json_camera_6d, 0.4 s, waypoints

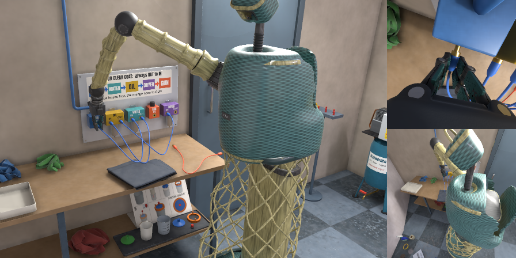R -562 -16 2108, -8 88 46, 85 -18 49, 15. Base. Camera 1774, 3 -93 -36
{"arm": {"position": [-0.562, -0.016, 2.108], "rotation": [-0.519, -0.436, 0.735, 0.851, -0.180, 0.494], "gripper": 0.015}, "base": [0.000, 0.000, 0.000]}

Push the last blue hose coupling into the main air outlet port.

{"arm": {"position": [-0.558, -0.018, 2.113], "rotation": [-0.512, -0.443, 0.736, 0.855, -0.179, 0.486], "gripper": 0.000}, "base": [0.000, 0.000, 0.000]}
